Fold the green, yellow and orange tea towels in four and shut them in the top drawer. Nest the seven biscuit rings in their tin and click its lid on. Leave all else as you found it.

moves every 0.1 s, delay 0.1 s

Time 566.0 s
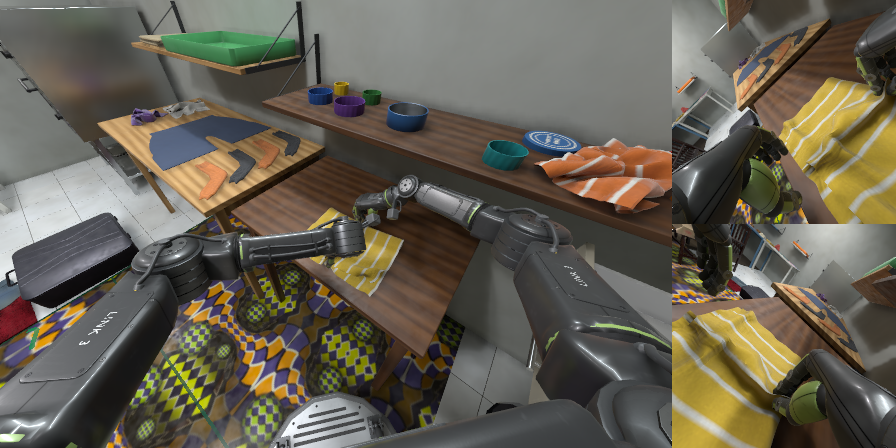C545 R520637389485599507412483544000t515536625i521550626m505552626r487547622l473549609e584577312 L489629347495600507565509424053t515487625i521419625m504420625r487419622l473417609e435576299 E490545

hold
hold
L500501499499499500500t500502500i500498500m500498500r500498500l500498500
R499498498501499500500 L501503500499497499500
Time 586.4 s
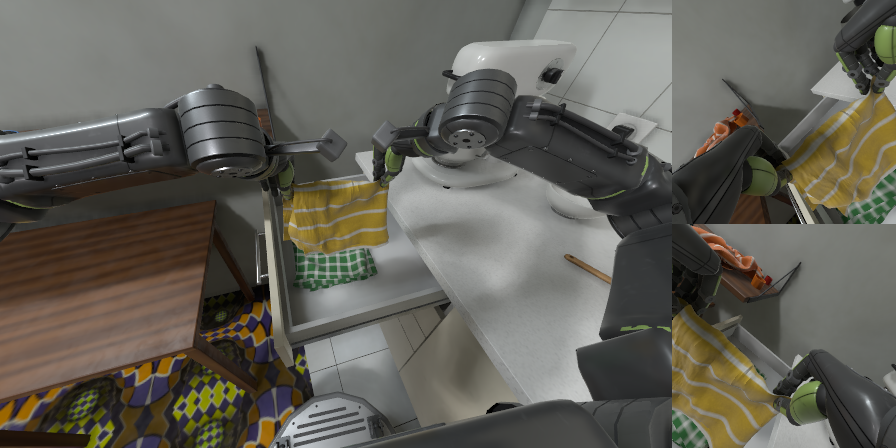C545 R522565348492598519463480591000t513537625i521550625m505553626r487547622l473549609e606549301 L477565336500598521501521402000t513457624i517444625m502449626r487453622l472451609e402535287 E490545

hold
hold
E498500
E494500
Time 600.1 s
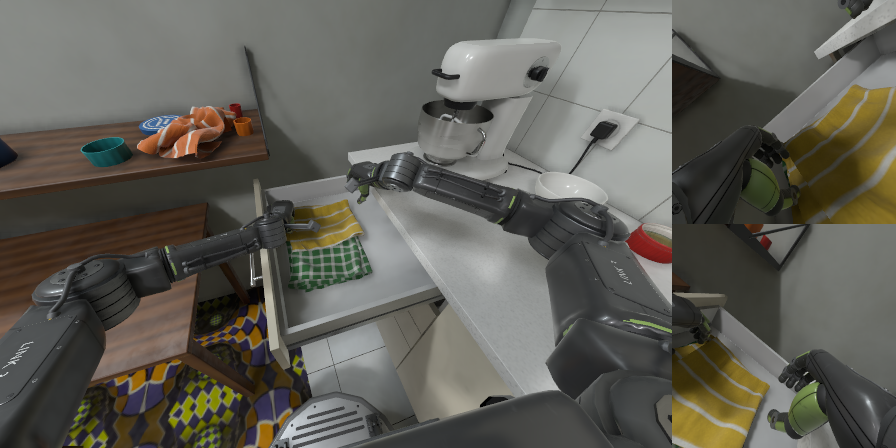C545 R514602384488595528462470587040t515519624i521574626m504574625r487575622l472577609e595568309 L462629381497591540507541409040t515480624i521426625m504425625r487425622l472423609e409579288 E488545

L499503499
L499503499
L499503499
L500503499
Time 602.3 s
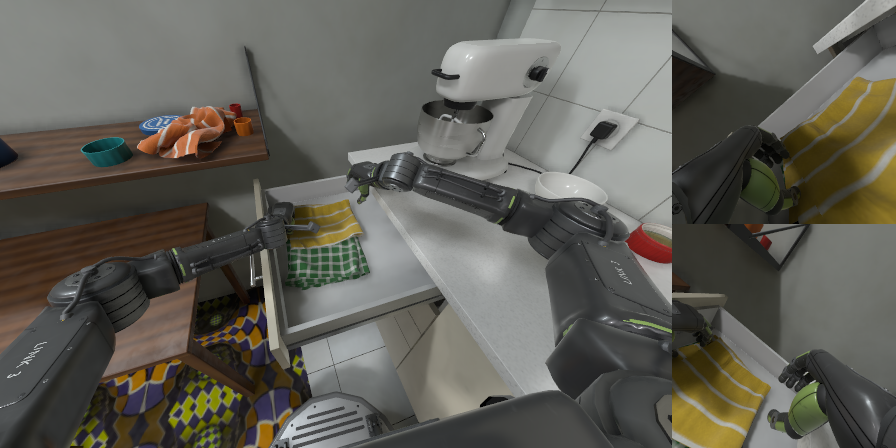C545 R514602384488595528462470587040t515519624i521574626m504574625r487575622l472577609e595568310 L462633385497591540507540409041t515482625i521426625m504425625r487425622l472423609e412581288 E488545

L497500507t499500500
L498500507501500500500
L498500506t499499500
L498500505t500499500
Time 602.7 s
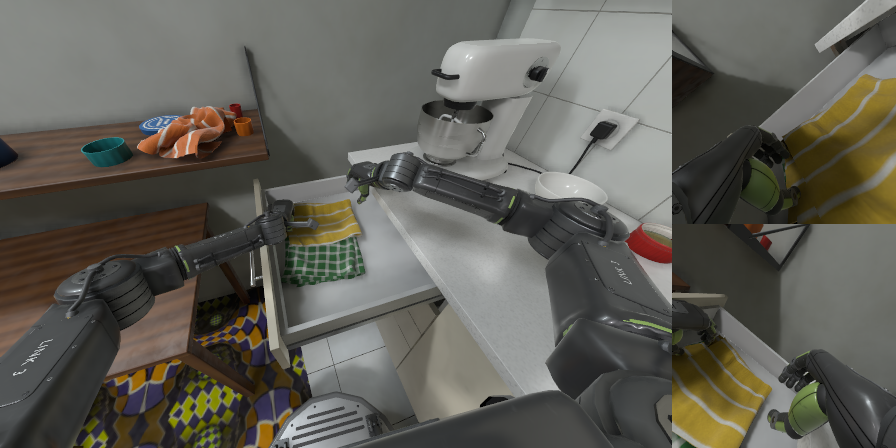C545 R514602384488595528462470587040t515519624i521574626m504574625r487575622l472577609e595568310 L461633388497591540507541409041t515482624i521426625m504425625r487425622l472423609e414581289 E488545

L498500504
L498500503
hold
hold
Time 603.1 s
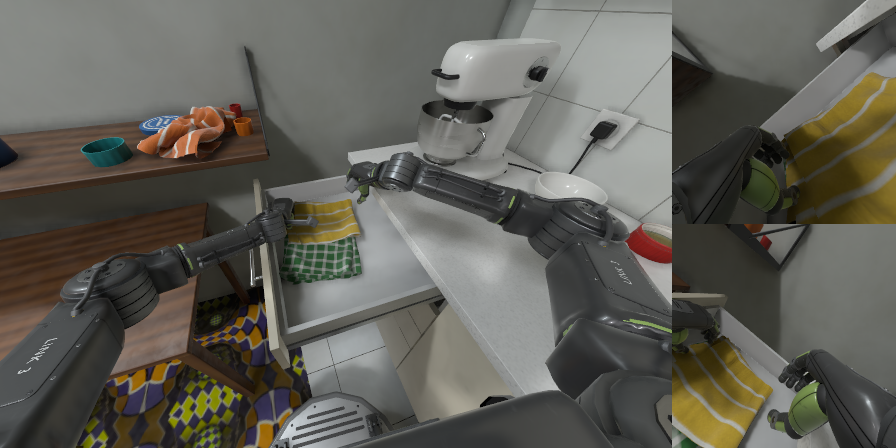C545 R514602384488595528462470587040t515519624i521574626m504574625r487575622l472577609e595568310 L460633390497591541507541409040t515481624i521426625m504425625r487425622l472423609e415581290 E488545

hold
L499495499
L499490500
L500483500
L501479498e496487503
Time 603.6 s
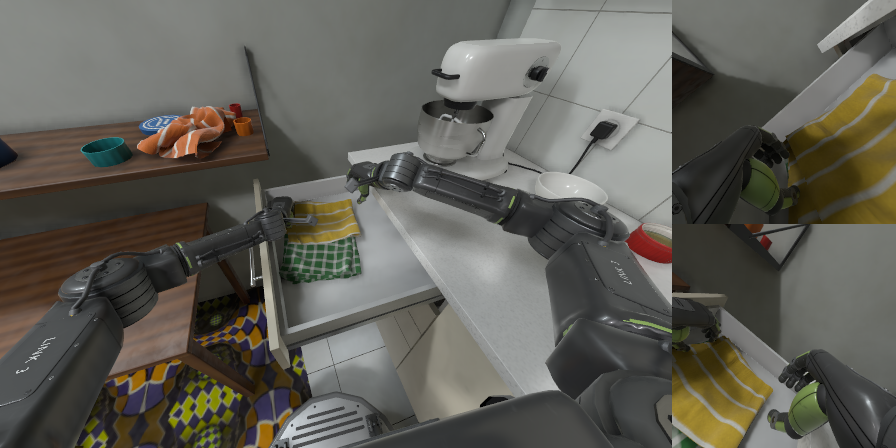C545 R514602384488595528462470587040t515519624i521574626m504574625r487575622l472577609e595568309 L460631390497591541507541409040t515481624i521426625m504425625r487425622l472423609e415580290 E488545

L502477493
L503479488499501500500
L504479486498502500500
L504480485498502500500
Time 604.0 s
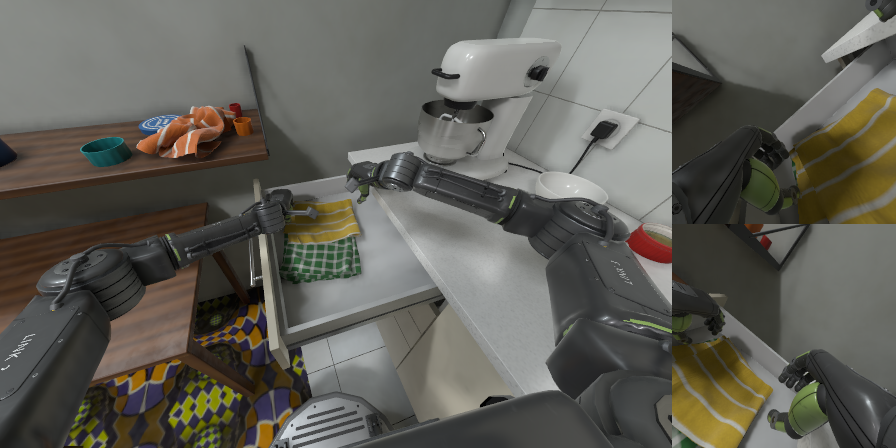C545 R514601384488595528462470587040t515519624i521574626m504574625r487575622l472577609e595568309 L461623387497591540507541409040t515481624i521426625m504425625r487425622l472423609e411575290 E488545

L505482485499502499500
L505484486499502500500
L503487489499502500500
L502490492
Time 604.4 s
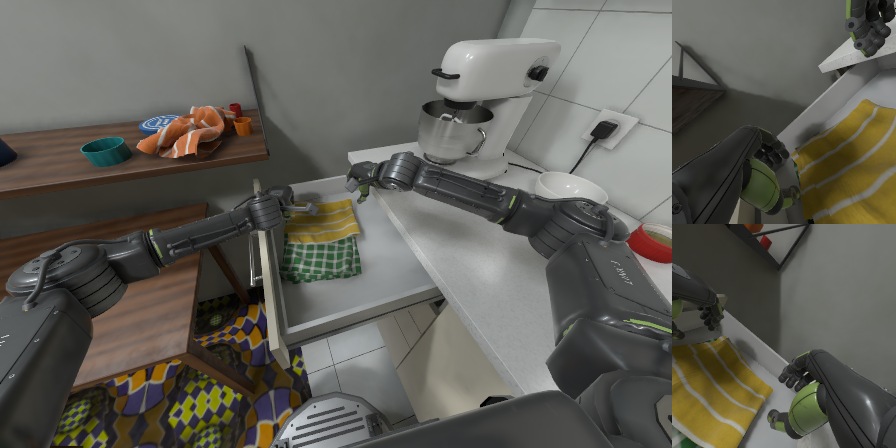C545 R514601384488595528462470587040t515519624i521574626m504574625r487575622l472577609e595568309 L464615382498592539504539408040t515481624i521426625m504425625r487425622l472423609e407571289 E488545

L501495495
L500497498
hold
hold
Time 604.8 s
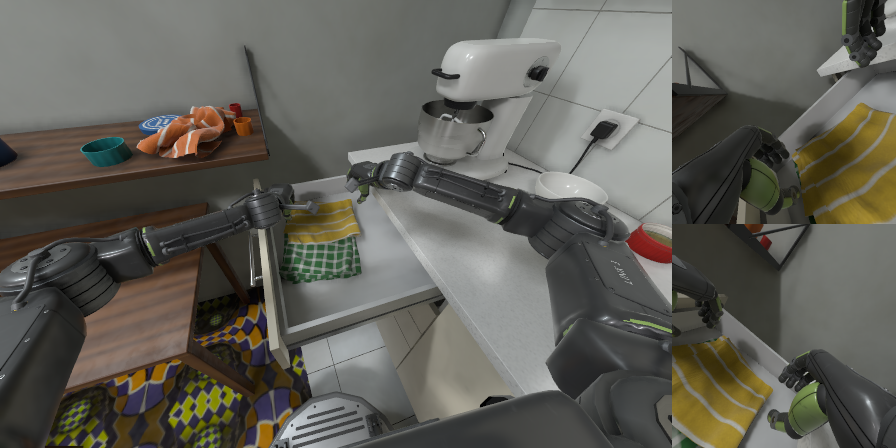C545 R514601384488595528462470587040t515519624i521574626m504574625r487575622l472577609e595568309 L464613380499592538503538408040t515481624i521426625m504425625r487425622l472423609e406570289 E488545

R501496494 L501495490499501500500e496494499
R503494488 L504491481
R504491482 L507486471499501500500
R505489478 L508483463498501500500
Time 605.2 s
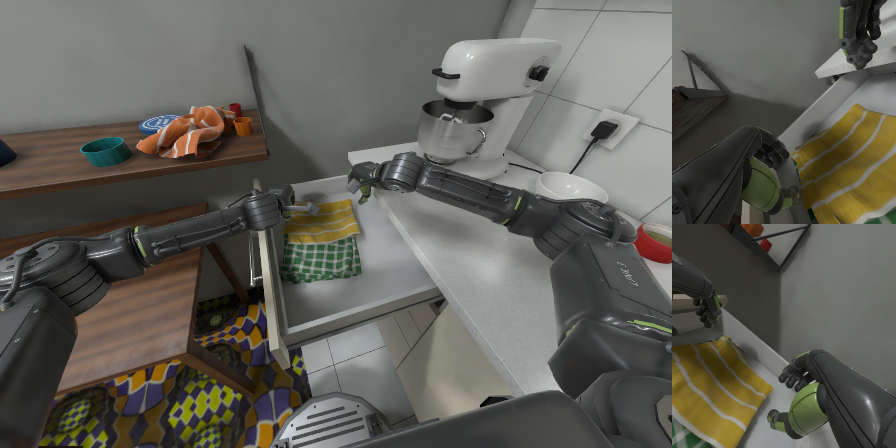C545 R515600381488595528462470587040t515519624i521574626m504574625r487575622l472577609e597567308 L466611374499593537502537407040t515481624i521426625m504425625r487425622l472423609e404568288 E488545

R507487475 L508480458498502500500e487490493
R508487474 L506479456498502500500e486489492
R508486472500499500500 L499477455498502500500e483488489
R509486471500498500500 L490477456498502500500e477485484
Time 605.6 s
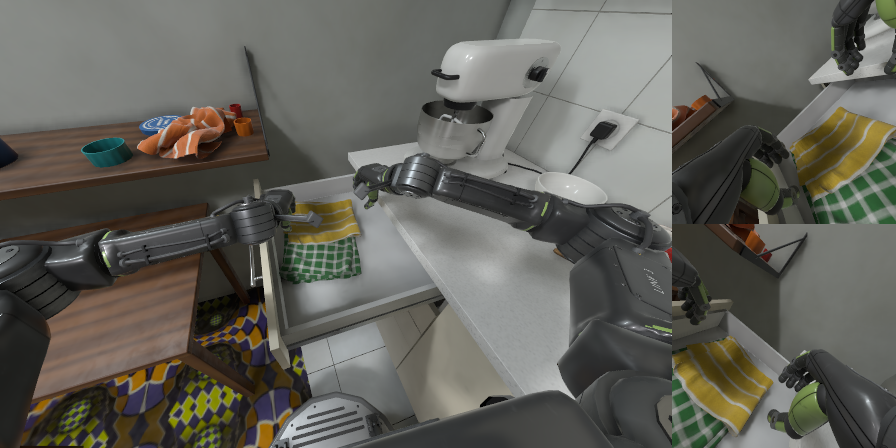C545 R518596370488595528462469587040t515519624i521574626m504574625r487575622l472577609e603566305 L469603357500594535500535406040t515481624i521426625m504425625r487425622l472423609e398565285 E488545

R510486471500498500500 L479477461499502500500
R510486472500498500500 L470477465499502500500
R509486473500497500500 L465478468499502500500
R509487474500497500500 L464479469500502500500
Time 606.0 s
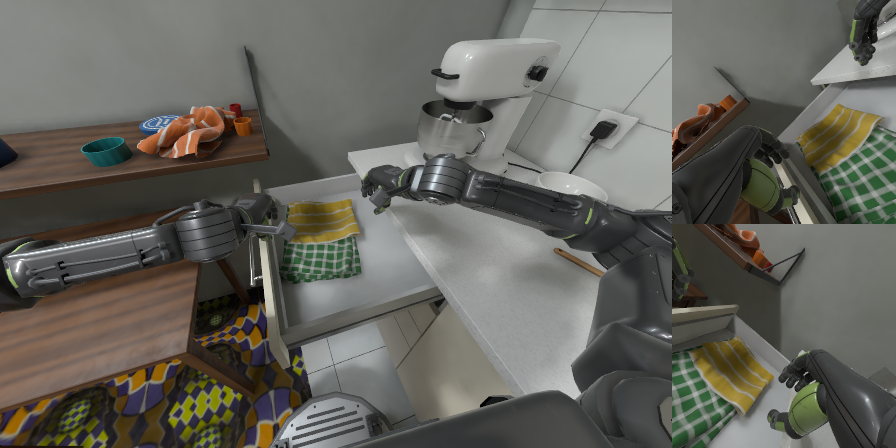C545 R522590359487595529459469586040t515519624i521574626m504574625r487575622l472577609e610563298 L459593341501594534497534406040t515481624i521426625m504425625r487425622l472423609e387559275 E488545

R509488476499497500500 L466480472500502500500
R509488478499497500500 L470482475e475489460
R507491482 L476486480500501500500e482491467
R505494487500498500500 L483490485e488493473
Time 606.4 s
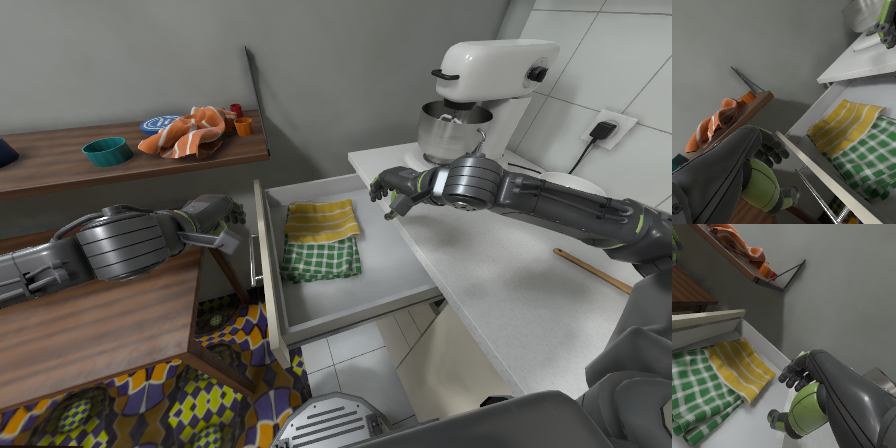C545 R526586350486595528456469584040t515519624i521574626m504574625r487575622l472577609e616560291 L447586331502594534495534406040t515481624i521426625m504425625r487425622l472423609e374555258 E488545

R503497494 L491494492499501500500
R501498498
hold
hold
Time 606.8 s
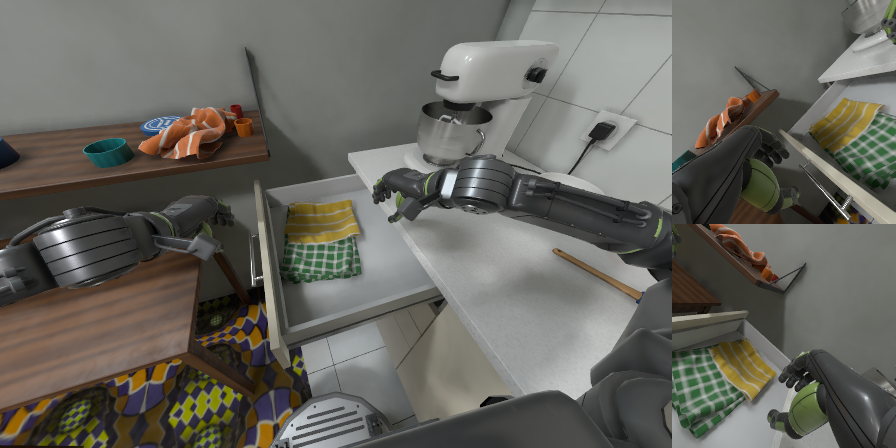C545 R528585347485595527454469583040t515519624i521574626m504574625r487575622l472577609e618559289 L442584327502594534494534406040t515481624i521426625m504425625r487425622l472423609e371553251 E488545

hold
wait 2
R501499499
hold
hold
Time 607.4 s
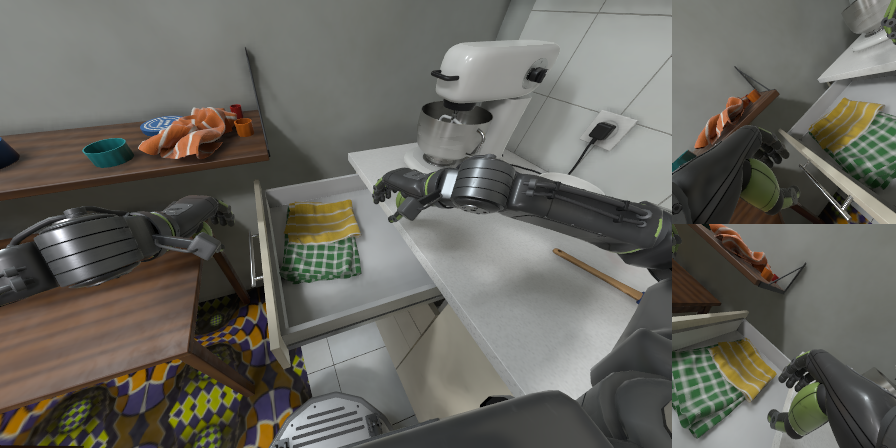C545 R528585347485595527454469583040t515519624i521574626m504574625r487575622l472577609e618559289 L442584327502594534494534406040t515481624i521426625m504425625r487425622l472423609e371553251 E488545

hold
B500503501
B500512502
B501525505
B501538508
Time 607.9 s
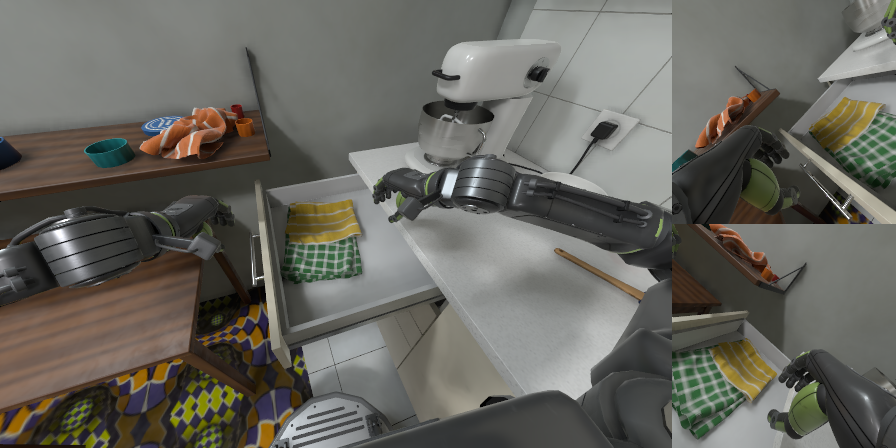C545 R527585347485595527454469583040t515519624i521574626m504574625r487575622l472577609e617559288 L442584327502594533494533406040t515481624i521426625m504425625r487425622l472423609e370553251 E488545

B501548510
L495500498 B501555511
B501559512
B500559512
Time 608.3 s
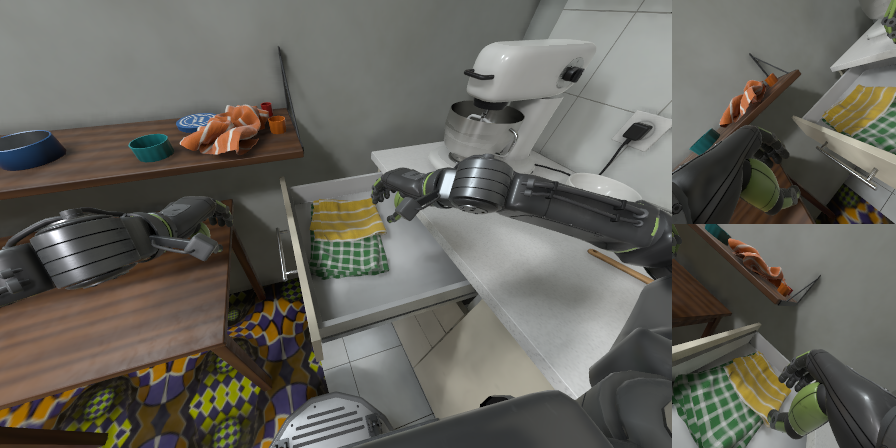C545 R527584347485595527454469583040t515519624i521574626m504574625r487575622l472577609e618559289 L441585327502594533494534406040t515481624i521426625m504425625r487425622l472423609e371553250 E488545

R502499499 B500555511
B501549510
B501540508
B501529506
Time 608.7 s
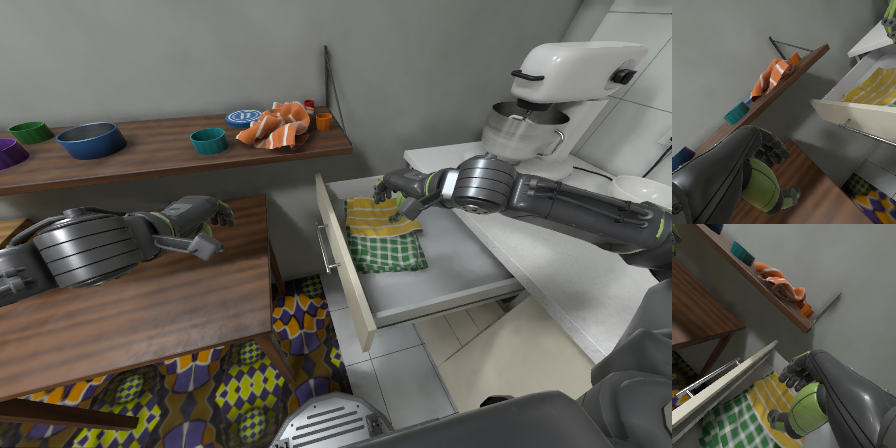C545 R528584347486595527454469583040t515519624i521574626m504574625r487575622l472577609e617559289 L442584327502594534494534406040t515481624i521426625m504425625r487425622l472423609e369553250 E488545

B500517504
hold
hold
hold
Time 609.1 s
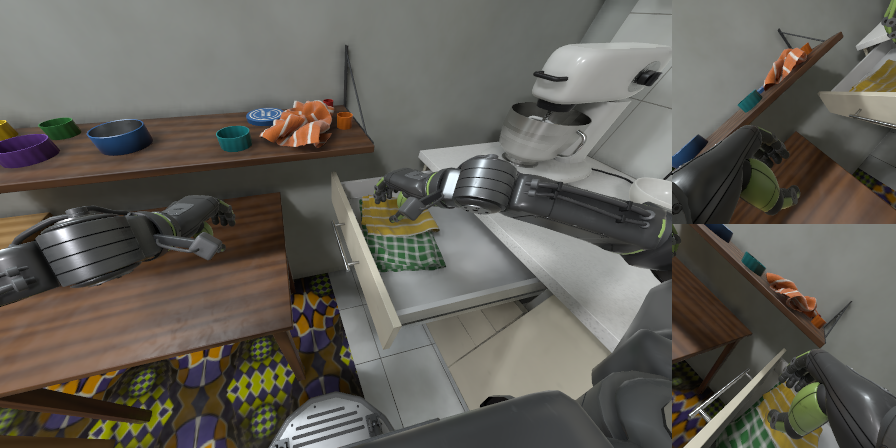C545 R529584347486595527454469583040t515519624i521574626m504574625r487575622l472577609e621559288 L443585327502594534494534406040t515481624i521426625m504425625r487425622l472423609e373553251 E488545

hold
hold
hold
hold
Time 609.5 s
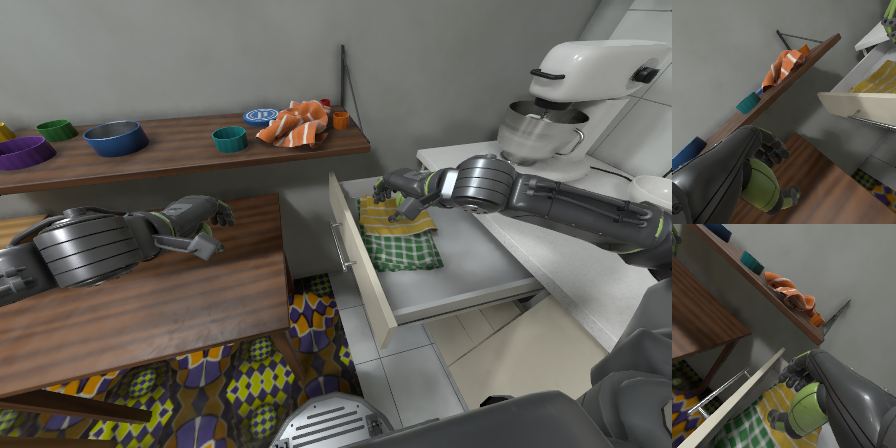C545 R528585347485595527454469583040t515519624i521574626m504574625r487575622l472577609e618559289 L442584327502594534494534406040t515481624i521426625m504425625r487425622l472423609e371553251 E488545

hold
hold
R500497499 L500497499
R500492499e500493500 L500492499e500493500
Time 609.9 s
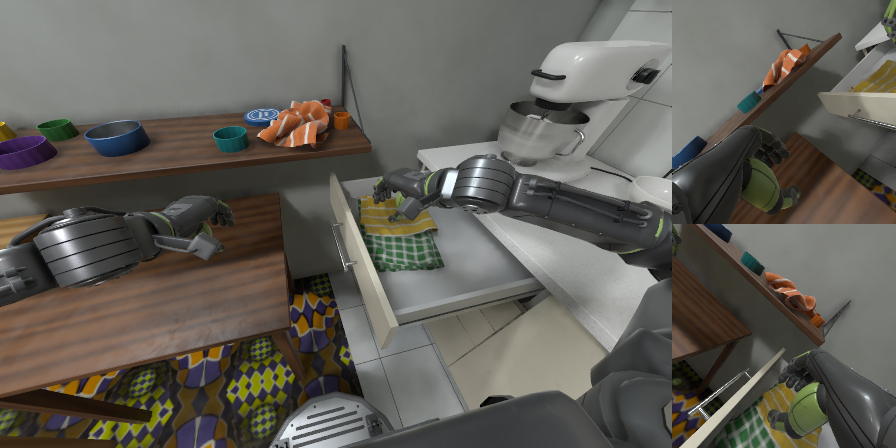C545 R528585347485595527454469583040t515519624i521574626m504574625r487575622l472577609e618559289 L442584327502594534494534406040t515481624i521426625m504425625r487425622l472423609e371553251 E488545

R500484499e500485500 L500484499e500485501
R500477499e500480500 L500477499e500479500
R500473499e499477501 L500473499e500476500
R500474499e500477500 L500473499e500477500
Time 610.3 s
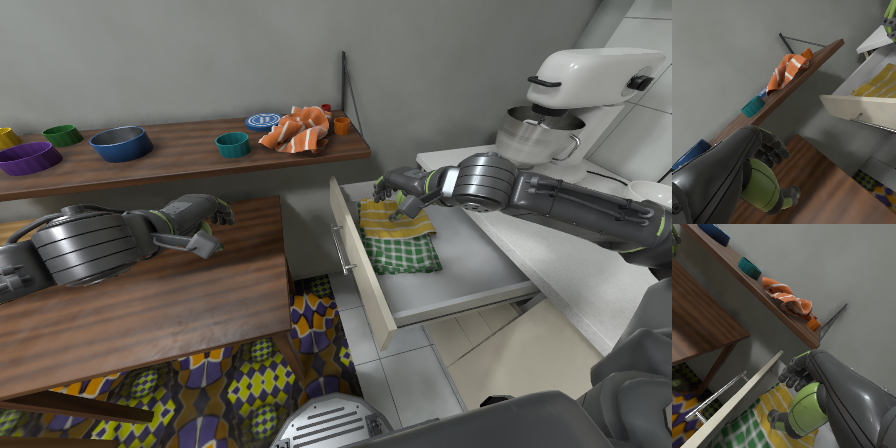C545 R528584347485595527454469583040t515519624i521574626m504574625r487575622l472577609e618557289 L442584327502594534494534406040t515481624i521426625m504425625r487425622l472423609e371552251 E488545

R500476498e500477500 L500476499e500478500
R500479498e500480500 L500480498e500480500
R500480499e500481500 L500481498e500481500
R500479499e500479500 L500479499e500479500
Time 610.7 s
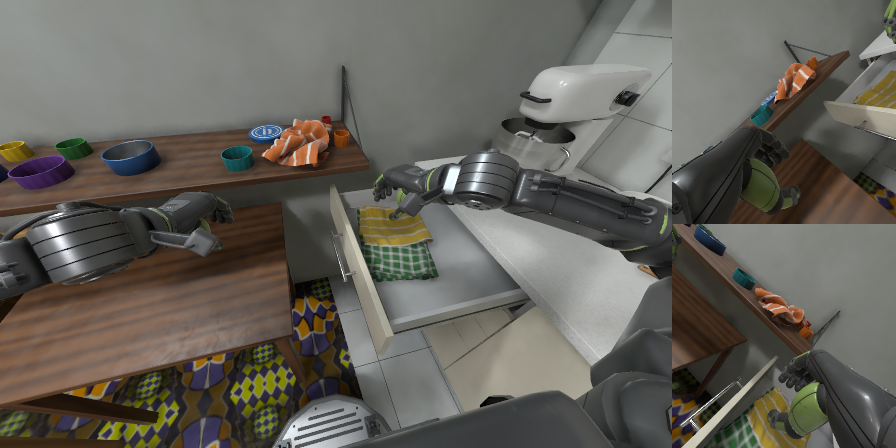C545 R528583347485595527454469583040t515519624i521574626m504574625r487575622l472577609e618558289 L442583327502594534494534406040t515481624i521426625m504425625r487425622l472423609e371552251 E488545

R500479499e500479500 L500479499e500479500
R500486499e500482499 L500485499e500483500
R500494499
R500498499
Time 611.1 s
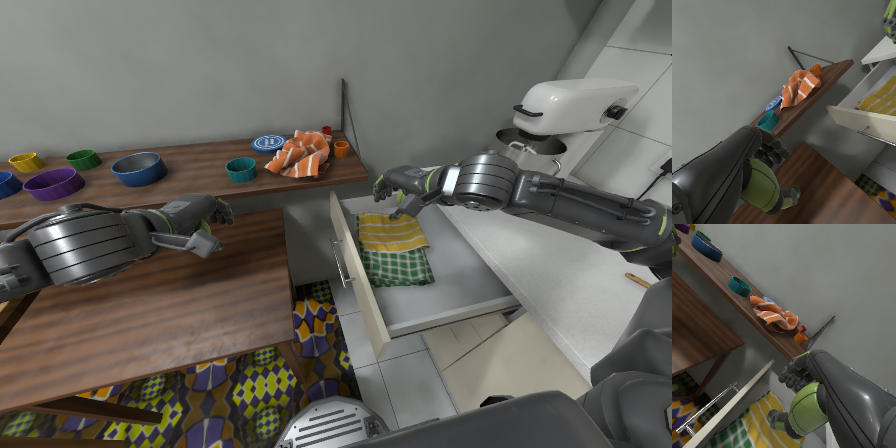C545 R528584347485595527454469583040t515519624i521574626m504574625r487575622l472577609e618558288 L442584327502594533494534406040t515481624i521426625m504425625r487425622l472423609e371553251 E488545

L500500498
R500497498
hold
E501498
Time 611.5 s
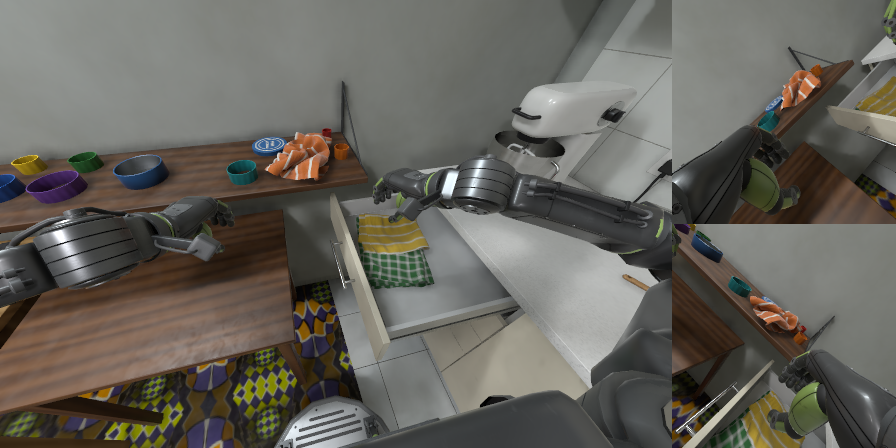C545 R528585347485595527454469583040t515519624i521574626m504574625r487575622l472577609e618559288 L442584327502594534494534406040t515481624i521426625m504425625r487425622l472423609e371553250 E488545

E507483
E516459
E523441
E523443
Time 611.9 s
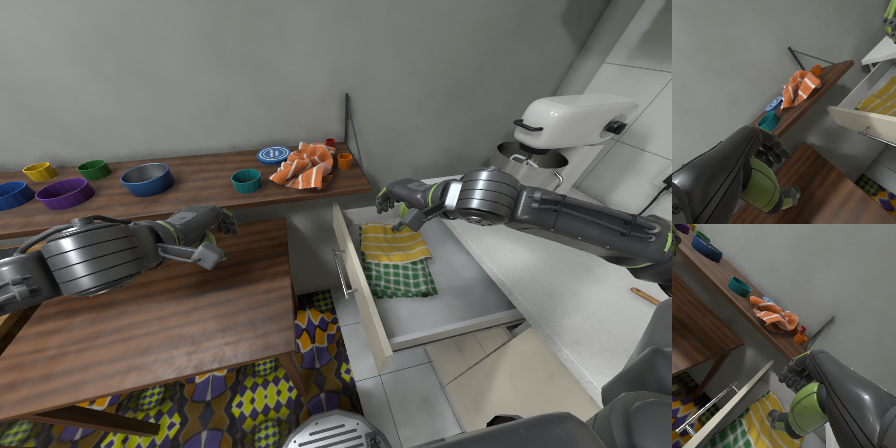C541 R531586345486595528456469584040t515519624i521574626m504574625r487575622l472577609e620560285 L444586327503594533492534406040t515481624i521426625m504425625r487425622l472423609e372555253 E489541

hold
hold
hold
hold
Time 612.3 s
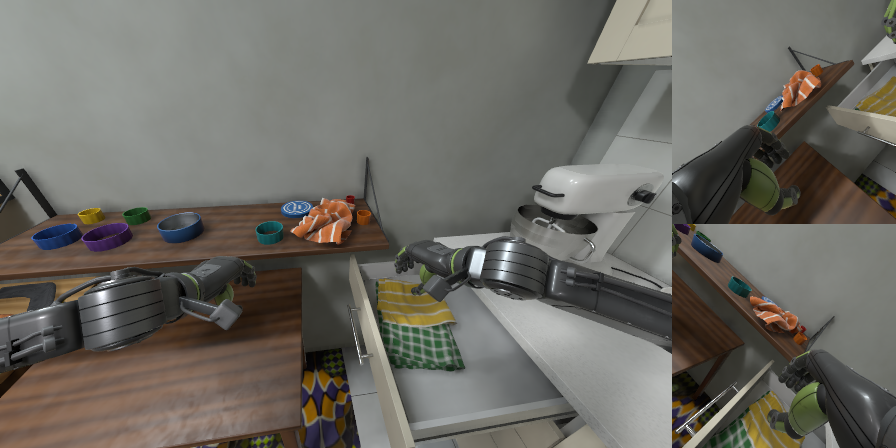C530 R540590341488595529463469588040t515519624i521574626m504574625r487575622l472577609e624564274 L452590330505594533484534407040t515481624i521426625m504425625r487425622l472423609e374559261 E494530

hold
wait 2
R499497502501498500500t500502500i500499500r500495500l500495500
R498494506501495501500t501510498i500495499m500498499
R496491509502492502500t500505500i500495500m500495500
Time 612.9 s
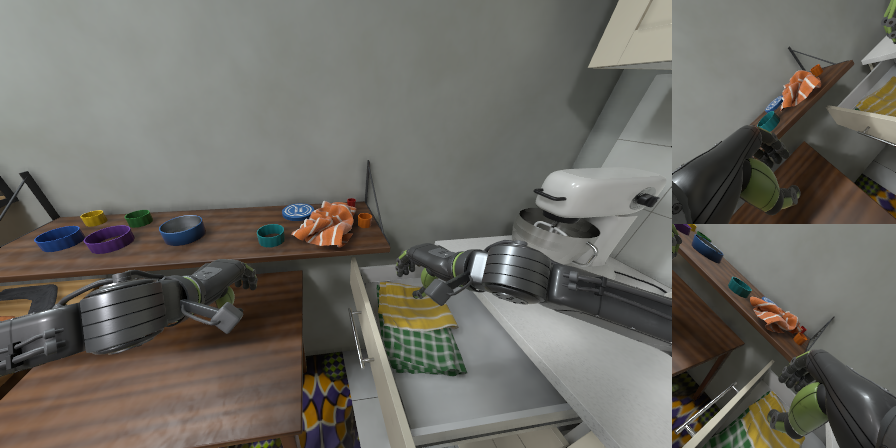C530 R540590341488595529462469587039t515520624i521574625m504574625r487574622l472575609e624564273 L453590330505594533484534407040t515481624i521426625m504425625r487425622l472423609e374559262 E494530

R496490512503490503500t500509498i500495499m500497499
R495489514504489503500t499499501i500499501m500497501
R495488515504488502500t500507499i500496500m500498500
R495488515504488502500t500496501i500501500m500501500
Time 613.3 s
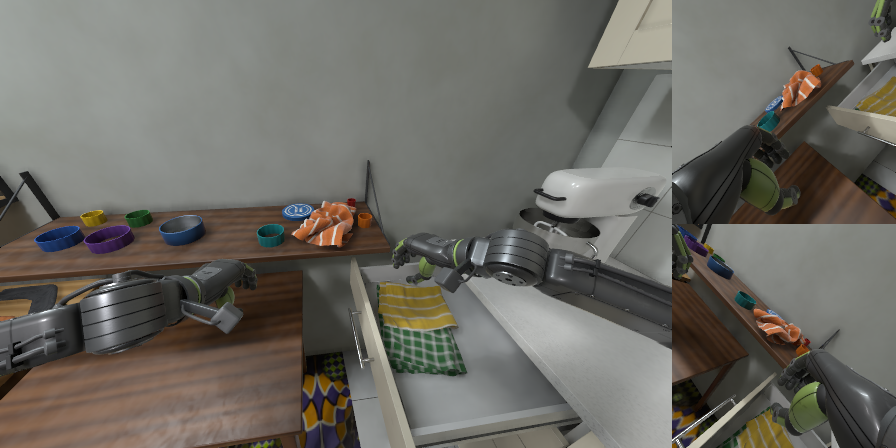C530 R538586347481593530452464580026t515528623i521569625m504570625r487570622l472572609e624564274 L453590330505594533484534407040t515481624i521426625m504425625r487425622l472423609e374559262 E494530

R495488515503488503500i500501500m500501500
R494488516503488503500m500500501
R494489517504488503500m500499500
R493491518504488503500m500499500
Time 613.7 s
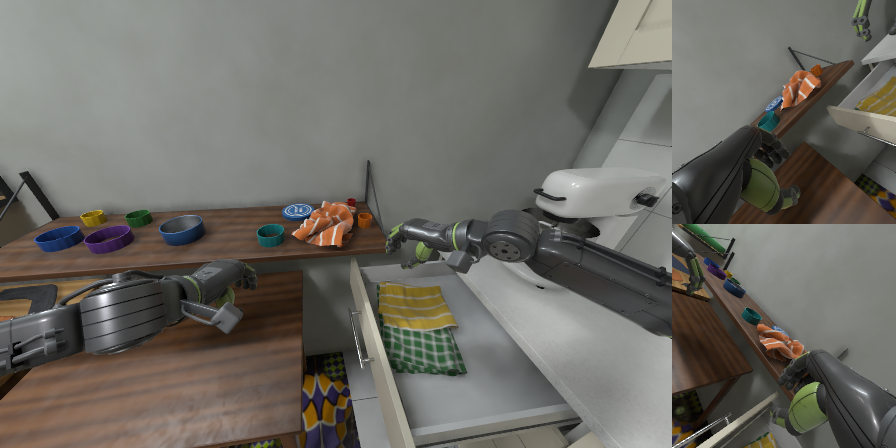C530 R535582354472591530439459568030t515525624i521569625m504570625r487570622l472572609e622564277 L453590330505594533484534407040t515481624i521426625m504425625r487425622l472423609e374559262 E494530

R492494520503487503500
R491497522503487503500
R489499523503487503500
R487502525502487502500
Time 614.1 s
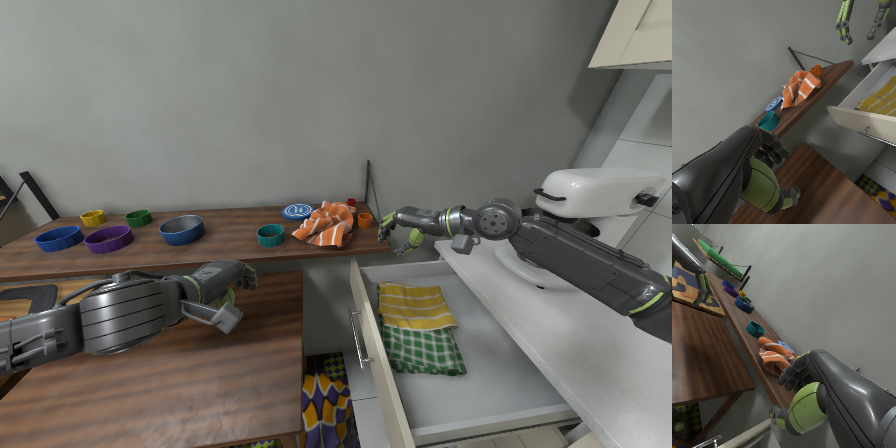C530 R532579363462588528430453554030t515524624i521569626m504569625r487570622l472572609e617567284 L453590330505594533484534407040t515481624i521426625m504425625r487425622l472423609e374559262 E494530

R486504527502488502500
R486506528502488502500e469508529
R486506528502487502500
R486505528502487502500
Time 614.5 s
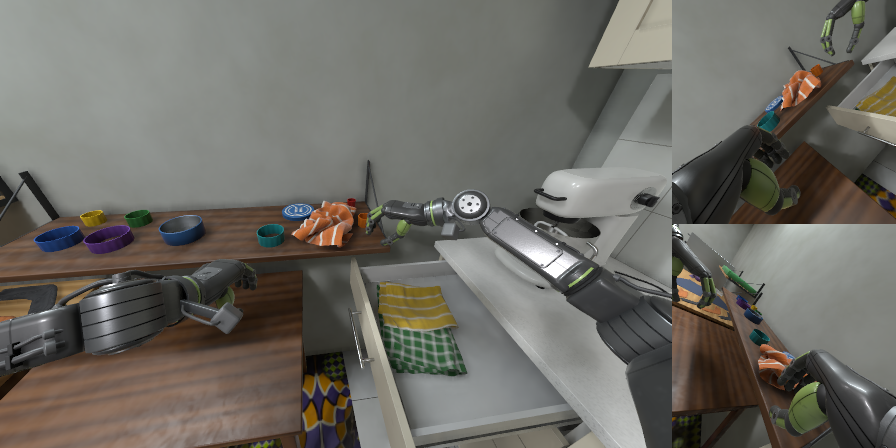C530 R525581375454586522423449539030t515524624i521569626m504569625r487570622l472572609e606572295 L453590330505594533484534407040t515481624i521426625m504425625r487425622l472423609e374559262 E494530

R485507528502488502500
R486510523501490502500
R488514517501493501500
R493515509501497500500
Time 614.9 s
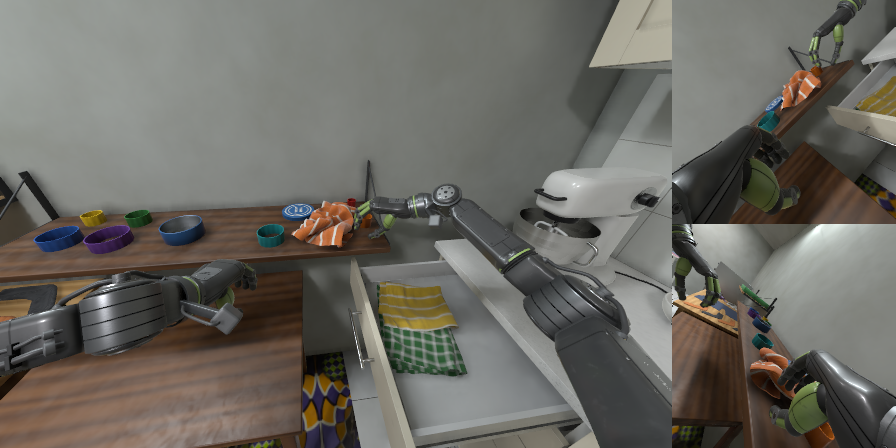C530 R519584386448584514419446523030t515524624i521569626m504569625r487570622l472572609e588573307 L453590330505594533484534407040t515481624i521426625m504425625r487425622l472423609e374559261 E494530

R496514502
R499509499
hold
R500501499500500500500
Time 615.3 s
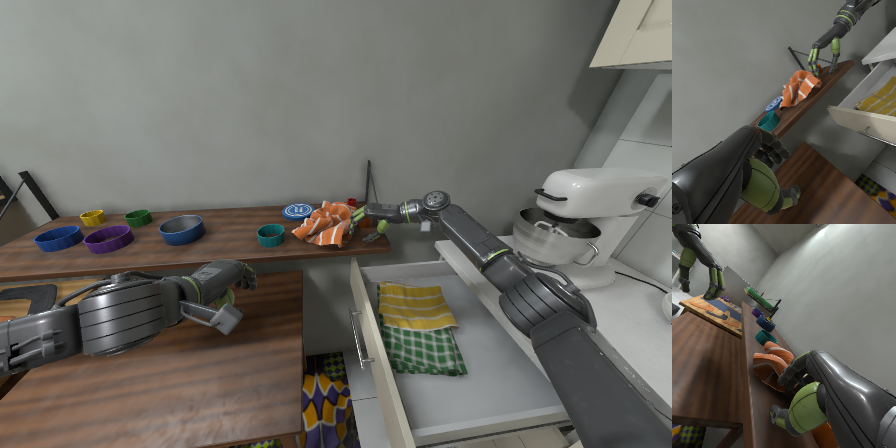C530 R516590389447584513419446520029t515525624i521569626m504569625r487570622l472572609e582575309 L453590330506594533484534407040t515481624i521426625m504425625r487425622l472423609e374559261 E494530

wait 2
Rt500497501
hold
R498501499t499497501
R496501500t499496501
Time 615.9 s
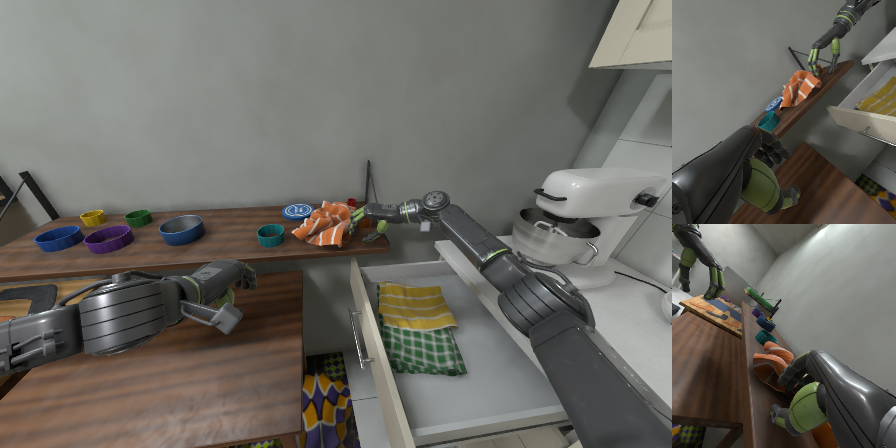C530 R516590389447584513419446520028t515526624i521569626m504569625r487570622l472572609e582575310 L453590330506594533484534407040t515481624i521426625m504425625r487425622l472423609e374559261 E494530

R493501501
R490501501
R488502502
R488502502
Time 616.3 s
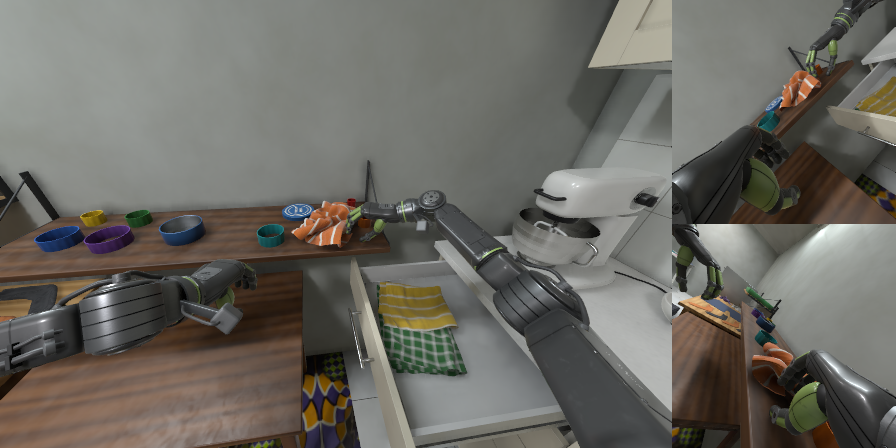C530 R514590390447584513419445520029t515525625i521569626m504569625r487570622l472572609e579574311 L453590330505594533484534407040t515481624i521426625m504425625r487425622l472423609e374559262 E494530

R488502502
R489502502t500496500
R491502501
R492502501
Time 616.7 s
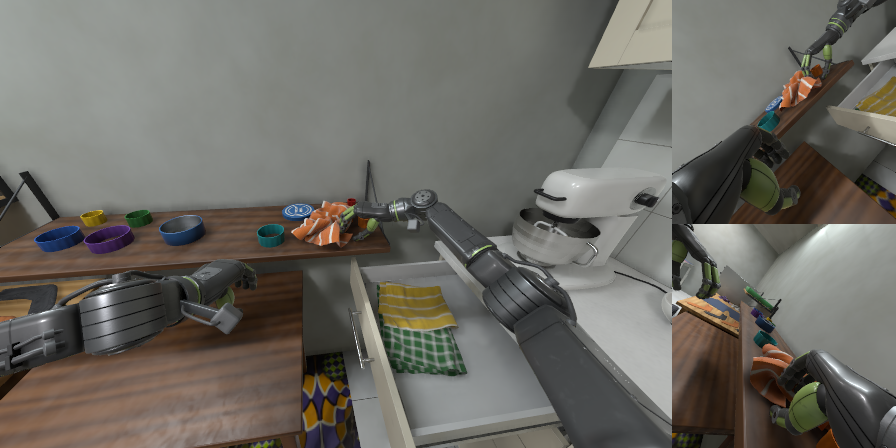C530 R509590391447584513419446520029t515525625i521569626m504569625r487570622l472572609e575574312 L453590330505594533484534407040t515481624i521426625m504425625r487425622l472423609e374559262 E494530

R495501500
hold
hold
hold
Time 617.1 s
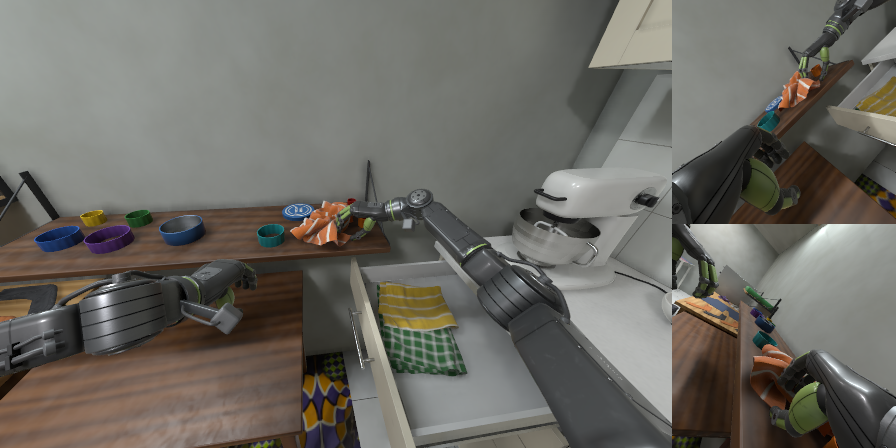C530 R507590391447584513419446520031t515524624i521569626m504569625r487570622l472572609e574573312 L453590330506594533484534407040t515481624i521426625m504425625r487425622l472423609e374559262 E494530

hold
R500502498500501499500t500502500i500498500m500499500r500494500l500494500
R500501498499502498500t501510498i500494499m500497499
R500501499498502496500t502517496i500491498m500495499r500495500
R501498499498503495500i500492498m500495499r500497500l501497500
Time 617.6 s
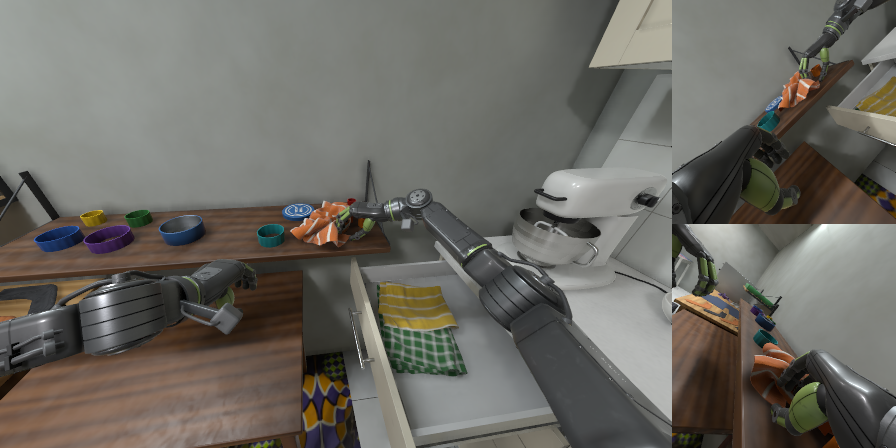C530 R507590391449585513418447522025t515527624i521567625m504568625r487565622l472567609e575573312 L453590330506594533484534407040t515481624i521426625m504425625r487425622l472423609e374559261 E494530

R501496498499504494500t500505499i500497499r500497500l501497500
R502497498499504494500t499497501r500496500l500496500
R502497498498504494500t499494502i500502501e502489501
R501497498498504494500t499494502m500500501
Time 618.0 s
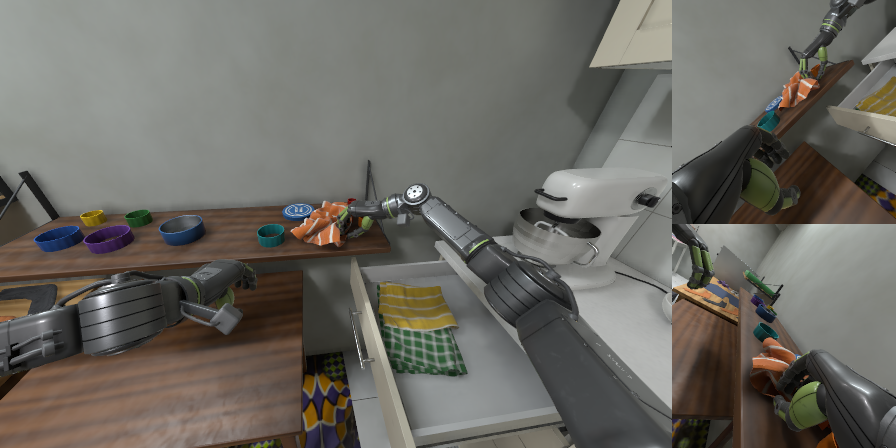C530 R507590391458590513415456528010t516537622i521560624m504563624r487561622l472562609e576571312 L453590330506594533484534407040t515481624i521426625m504425625r487425622l472423609e374559261 E494530

R501497498498503493500r500499500l500499500
R501498498498503493500t500492502i500506501m500505501r500509500l500509500
R500498498498504494500i500506501
R500499498498503495500
